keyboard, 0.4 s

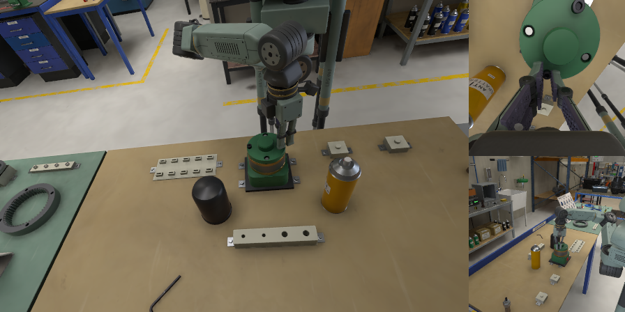R 60 457 441, 1 100 0, -36 0 93, 11. Base. Camera 600, -11 75 65, 99 15 0

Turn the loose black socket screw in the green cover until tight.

> a1 e9 z15
